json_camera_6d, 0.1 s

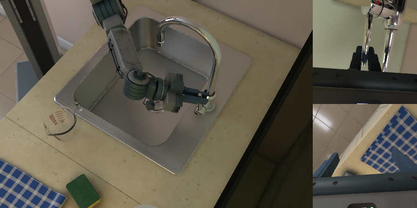R -651 166 1025, 0 50 87, 98 -18 11, 110. L 142 -18 1139, 96 18 21, 5 -86 51, 12. Camera 2055, 0 -50 -87
{"right": {"position": [-0.651, 0.166, 1.025], "rotation": [-0.213, -0.847, 0.488, 0.977, -0.184, 0.106], "gripper": 0.110}, "left": {"position": [0.142, -0.018, 1.139], "rotation": [-0.272, 0.484, 0.832, 0.046, -0.857, 0.513], "gripper": 0.012}}

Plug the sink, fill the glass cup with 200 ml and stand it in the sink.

{"right": {"position": [-0.650, 0.166, 1.025], "rotation": [-0.213, -0.846, 0.488, 0.977, -0.184, 0.106], "gripper": 0.110}, "left": {"position": [0.130, -0.022, 1.143], "rotation": [-0.147, 0.584, 0.798, 0.063, -0.800, 0.597], "gripper": 0.000}}
